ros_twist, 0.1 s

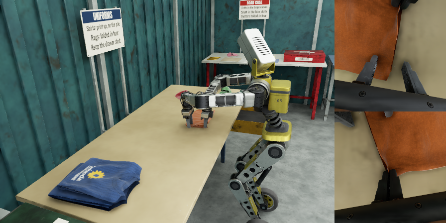R 373 108 838, 9 -10 -99, 5 -99 11, 2. L 478 123 840, -8 -7 -99, -6 100 -7, 48. Base. Camera -102 1711 1620, 40 -84 -37, -91 -41 -5

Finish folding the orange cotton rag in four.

right_twist: {linear: {x: 0.000, y: 0.000, z: 0.000}, angular: {x: 0.00, y: 0.00, z: 0.00}}
right_gripper: {position: 0.004}
left_twist: {linear: {x: -0.003, y: -0.032, z: 0.023}, angular: {x: 0.12, y: -0.03, z: 0.00}}
left_gripper: {position: 0.053}
cmd_vel: {linear: {x: 0.000, y: 0.000}, angular: {z: 0.00}}
